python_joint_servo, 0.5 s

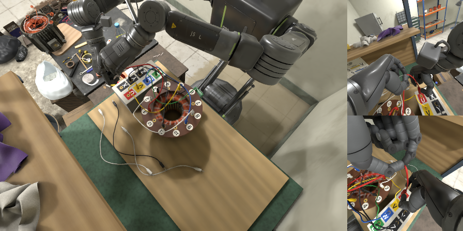R joints 101 33 -76 64 107 -79 20, 585 -135 271, -37 34 -86, 89 41 -21, 13, tips 17 27 106, 17 67 108, 6 43 74, -10 40 66, -22 39 59. L joints 122 6 -95 70 80 -61 77, 602 -111 369, 16 -37 -91, -98 0 -18, 0, tips 18 -40 107, 19 -52 108, 6 -45 63, -10 -43 56, -22 -41 51. Torso joints 263. Base. Camera 687 294 832, -23 -29 -93, -74 67 -2
right.servo_j([1.760, 0.585, -1.323, 1.124, 1.861, -1.381, 0.342])
right.gripper.move(0.013)
right.move_thumb(0.017, 0.027, 0.106)
right.move_index(0.017, 0.067, 0.108)
right.move_middle(0.006, 0.043, 0.074)
right.move_ring(-0.010, 0.040, 0.066)
right.move_little(-0.022, 0.039, 0.059)
left.servo_j([2.125, 0.107, -1.654, 1.216, 1.394, -1.056, 1.350])
left.gripper.move(0.000)
left.move_thumb(0.018, -0.040, 0.107)
left.move_index(0.019, -0.052, 0.108)
left.move_middle(0.006, -0.045, 0.063)
left.move_ring(-0.010, -0.043, 0.056)
left.move_little(-0.022, -0.041, 0.051)
torso.move(0.263)
base.move(0.000, 0.000, 0.000)

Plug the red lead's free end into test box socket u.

right.servo_j([1.759, 0.585, -1.323, 1.127, 1.861, -1.380, 0.344])
right.gripper.move(0.005)
right.move_thumb(0.017, 0.031, 0.106)
right.move_index(0.018, 0.059, 0.108)
right.move_middle(0.006, 0.043, 0.075)
right.move_ring(-0.010, 0.040, 0.067)
right.move_little(-0.021, 0.039, 0.059)
left.move_thumb(0.020, -0.058, 0.095)
left.move_index(0.022, -0.036, 0.096)
left.move_middle(0.006, -0.044, 0.063)
left.move_ring(-0.010, -0.042, 0.056)
left.move_little(-0.021, -0.041, 0.051)
